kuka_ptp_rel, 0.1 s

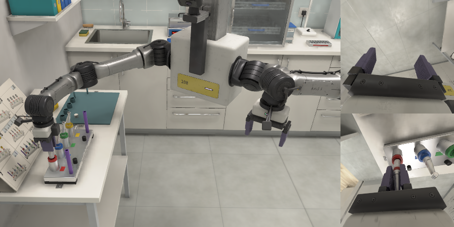R joints 82 32 -73 59 78 -97 83, 678 -298 139, 0 0 -100, -84 -53 0, 16. L joints 141 73 -123 116 110 -99 41, 399 398 303, 0 0 -100, 0 -100 0, 94. Torso joints 328. Base. Camera 1210 562 851, -72 -45 -53, -54 84 2

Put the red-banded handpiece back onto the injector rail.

R: PTP_REL {A1 -0.71, A2 -0.07, A3 -0.01, A4 -0.27, A5 -0.34, A6 0.72, A7 -0.22}
R: GRIP(0.2)
